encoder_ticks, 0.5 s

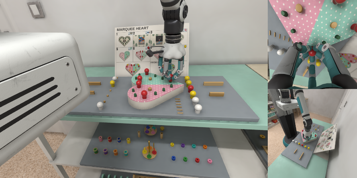R joints 10 53 91 0 36 2, 630 -100 890, 0 0 -100, 98 -21 0, 18, tips 0 -17 145, 15 -5 146, 10 14 145, -11 14 146, -16 -5 146. Torso joints 799. Base. Camera 58 -228 1179, 75 42 -52, 45 -89 -8
2163,2654,3078,2051,2459,2068,18,0,-17,145,15,-5,146,10,14,145,-11,14,146,-16,-5,146,799,0,0,2048

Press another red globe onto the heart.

2163,2677,3068,2051,2447,2067,3,0,8,128,-18,6,118,-10,-15,119,10,-15,118,17,5,118,798,0,0,2048
